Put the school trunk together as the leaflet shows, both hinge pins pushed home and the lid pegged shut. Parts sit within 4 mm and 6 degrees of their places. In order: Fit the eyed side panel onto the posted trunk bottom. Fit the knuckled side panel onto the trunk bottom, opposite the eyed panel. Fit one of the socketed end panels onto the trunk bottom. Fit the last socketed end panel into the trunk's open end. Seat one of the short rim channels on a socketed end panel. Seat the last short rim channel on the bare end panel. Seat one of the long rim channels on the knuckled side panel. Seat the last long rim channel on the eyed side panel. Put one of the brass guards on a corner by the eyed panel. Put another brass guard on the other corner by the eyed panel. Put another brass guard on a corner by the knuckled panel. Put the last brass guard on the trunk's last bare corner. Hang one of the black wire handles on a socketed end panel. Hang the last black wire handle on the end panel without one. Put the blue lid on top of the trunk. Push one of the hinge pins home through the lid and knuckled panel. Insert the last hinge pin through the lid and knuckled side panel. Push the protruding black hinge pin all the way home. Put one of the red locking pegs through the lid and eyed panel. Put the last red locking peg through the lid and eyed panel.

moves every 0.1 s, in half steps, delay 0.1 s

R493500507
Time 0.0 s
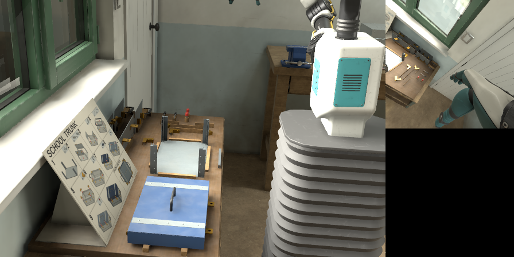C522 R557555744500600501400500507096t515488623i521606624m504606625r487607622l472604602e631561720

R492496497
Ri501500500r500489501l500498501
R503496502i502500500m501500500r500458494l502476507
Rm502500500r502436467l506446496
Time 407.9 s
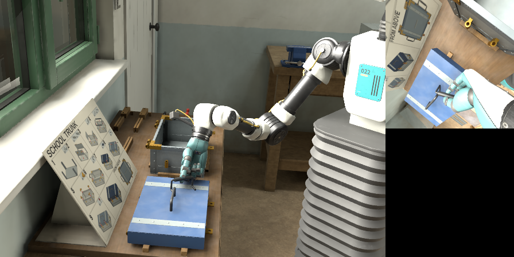C522 R499665546479528406486594531000t515535624i516556626m506544572r490540564l479539557e578653624

Rm500500497
Rm500500497r500500497l500500498
Rm500500497r500500497l500500498
hold
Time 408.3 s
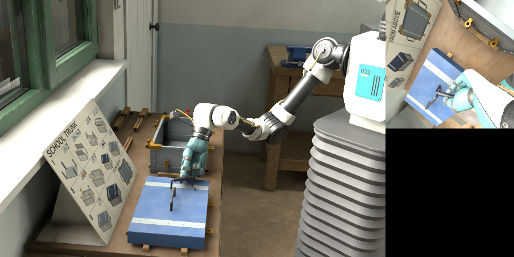C522 R499665546479528406486594531000t515536624i516556626m506544568r490540559l479540554e578653623

Rt501514496m500500498r500498499l501499500
hold
hold
Rt502516495l501499501
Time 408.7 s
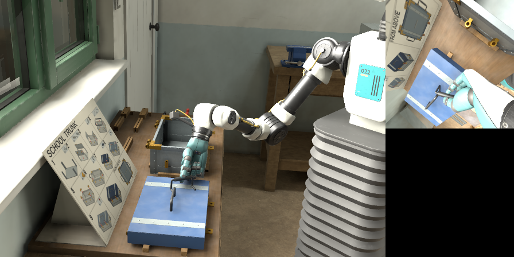C522 R499665546479528406486594531000t515534625i516555626m507544566r491538559l479539554e578653624

Ri503484493
hold
hold
hold
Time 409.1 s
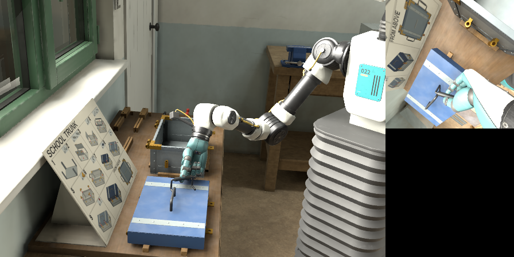C522 R499665546479528406486594531000t515534625i516555625m507544566r491538559l480538554e578653624

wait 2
R503480499
R502464501
R502458501503502502500
R503466502511504502500
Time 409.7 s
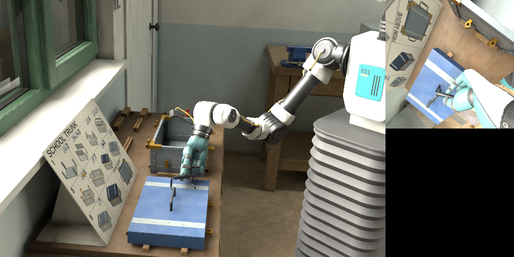C522 R499662546479528406487594531000t515534625i516555625m507544566r491538559l480538554e577652623

R501476506520510503500
R500484512526514504500
R499492521532518506500
R496496528535520508500
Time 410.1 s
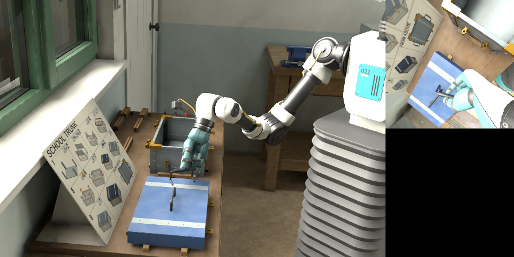C522 R498658547474538411487590542000t515534625i516555625m507544566r491538559l480538554e577652617

R494496532538522507500
R495496530540520508500
R496494528540520508500
R497494527541518509500
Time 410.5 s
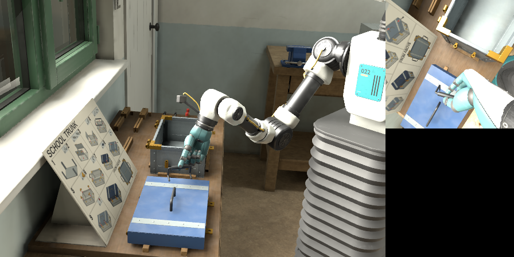C522 R497658553461555426490577563000t515534625i516555625m507544566r491538559l480538554e579651607

R499494525541518509500
R499496525542516508500
R499496525542514508500
R500498523541512507500
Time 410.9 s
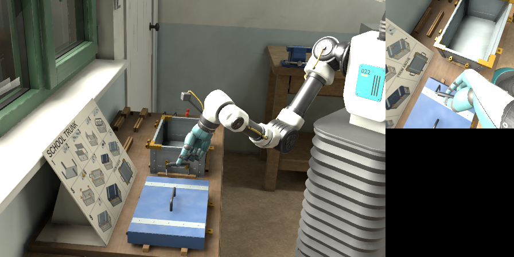C522 R495658559451570448495557582000t515534625i516555625m507544566r491538559l480538554e582649597

R500500523541512507500
R500502523542512505500
R500502523542512505500
R501502522543510503500
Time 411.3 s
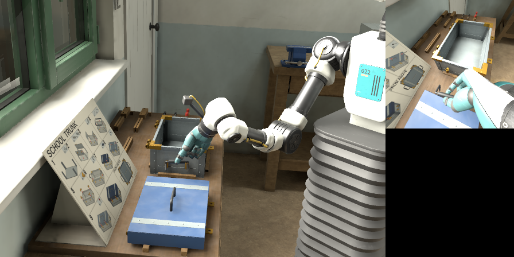C522 R495659565445579473500532595000t515534625i516555625m507544566r491538559l480538554e583647591

R501504522543508503500
R500504523544508501500
R500506523542508500500
R501506522540508499500
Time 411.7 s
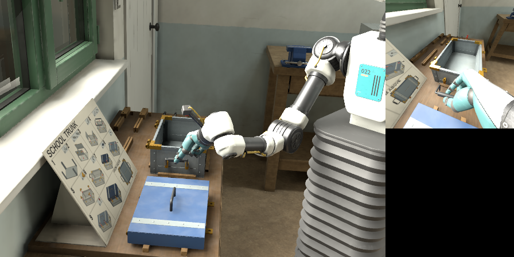C522 R494661570443582500505504600000t515534625i516555625m507544566r491538559l480538554e583644588

R501506522538506500500
R503506518532504498500
R502506515524504499500
R503502511517504499500
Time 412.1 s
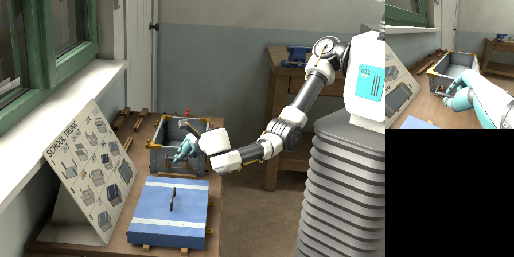C522 R494663575444580523509479597000t515534625i516555625m507544566r491538559l480538554e581642586

R503500507510502499500
R502498504504500500500
hold
hold
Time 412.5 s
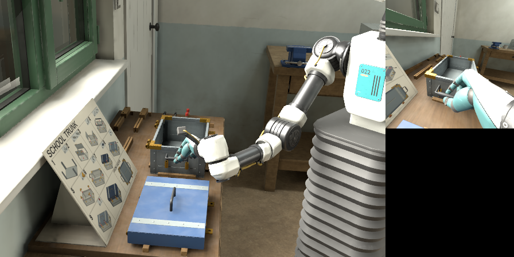C522 R494664577445578530511471595000t515534625i516555625m507544566r491538559l480538554e580642586

hold
R502500501503502499500
R502502501
R502502501
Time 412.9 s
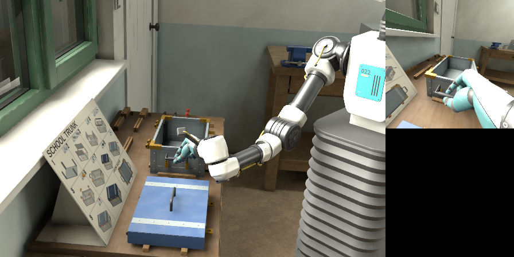C522 R494664577445578531511470595000t515534625i516555625m507544566r491538559l480538554e580641586

R503502502
R503502502
R503500502
R503498502
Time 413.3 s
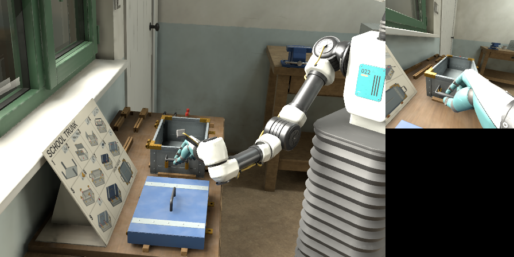C522 R494665578445578532511469595000t515534625i516555625m507544566r491538559l480538554e580641586

R502498504
R503498507
R503498507
R503498502
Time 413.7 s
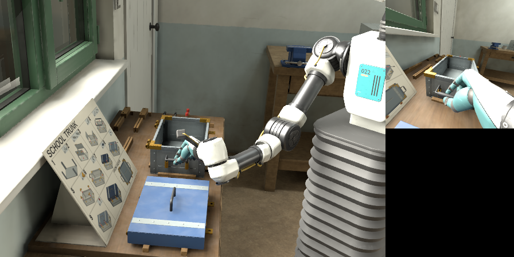C522 R494666578445578532511469595000t515534625i516555625m507544566r491538559l480538554e580642586

R503500499
hold
R503500499
hold
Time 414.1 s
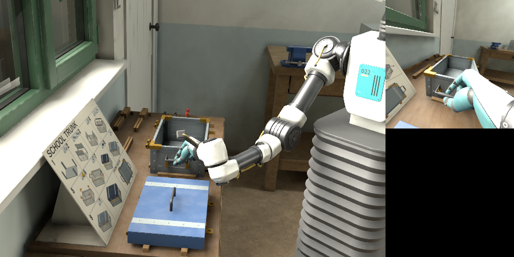C522 R494666578445578532511469595000t515534625i516555625m507544566r491538559l480538554e580642587

R503498499
hold
hold
hold
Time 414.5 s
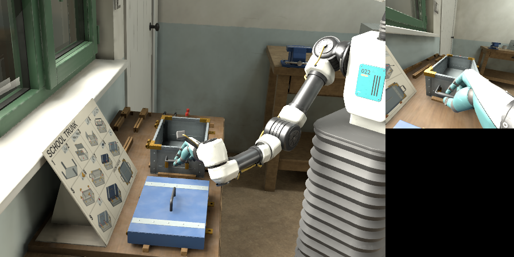C522 R494666578445578532511469595000t515534625i516555625m507544566r491538559l480538554e580642586

R503498499
R503502499
R503506499
R503506502
R503506502
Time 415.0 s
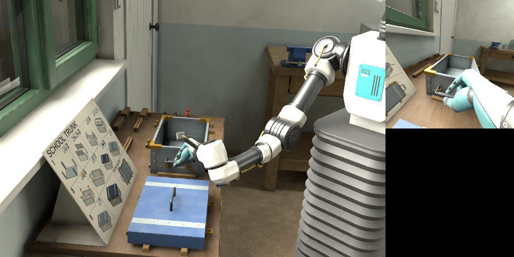C522 R494668578445578532511469595000t514534625i516555625m507544566r491538559l480538554e580642586

R502506501
R503508499
R503508499
hold
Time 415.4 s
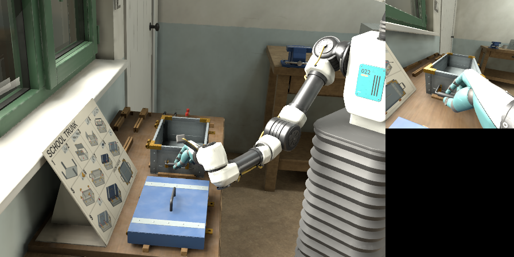C522 R494670578445578532511469595000t514534625i516555625m507544566r491538559l480538554e580642586

R503500499
hold
hold
hold
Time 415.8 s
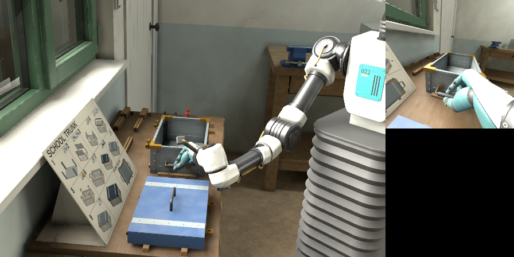C522 R494671578445578532511469595000t514534625i516555625m507544566r491538559l480538554e580642586

Rt501508498i501492497l499500500
Rt501500500i500499500l500500501
Rt500498500i500502500l501500500
Rt500496500i500504500l501500500
Rt500491499i499511499m500500502r500500502l500500501
